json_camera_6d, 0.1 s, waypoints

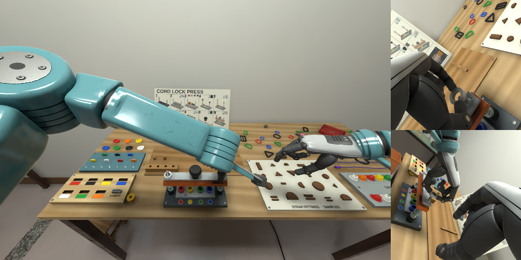R 263 98 367, -34 66 67, -84 -53 10, 32, tips 15 14 124, 15 79 125, 6 44 74. L 90 137 427, 0 80 60, -34 56 -76, 10, tips 18 -29 107, 18 -64 108, 6 -45 63. Base. Head 0 35. Camera 497, 0 -81 -58
{"right": {"position": [0.263, 0.098, 0.367], "rotation": [-0.418, 0.527, -0.740, -0.842, -0.530, 0.098], "gripper": 0.032, "thumb": [0.015, 0.014, 0.124], "index": [0.015, 0.079, 0.125], "middle": [0.006, 0.044, 0.074]}, "left": {"position": [0.090, 0.137, 0.427], "rotation": [0.939, 0.209, -0.275, -0.345, 0.558, -0.755], "gripper": 0.010, "thumb": [0.018, -0.029, 0.107], "index": [0.018, -0.064, 0.108], "middle": [0.006, -0.045, 0.063]}, "base": [0.000, 0.000, 0.000], "head": [-0.001, 0.619]}

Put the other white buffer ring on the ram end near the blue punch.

{"right": {"position": [0.263, 0.099, 0.368], "rotation": [-0.429, 0.523, -0.737, -0.839, -0.533, 0.110], "gripper": 0.032, "thumb": [0.015, 0.014, 0.124], "index": [0.015, 0.079, 0.125], "middle": [0.006, 0.044, 0.074]}, "left": {"position": [0.090, 0.150, 0.436], "rotation": [0.938, 0.208, -0.278, -0.347, 0.554, -0.757], "gripper": 0.000, "thumb": [0.017, -0.035, 0.104], "index": [0.019, -0.056, 0.105], "middle": [0.006, -0.045, 0.063]}, "base": [0.000, 0.000, -0.001], "head": [-0.002, 0.622]}
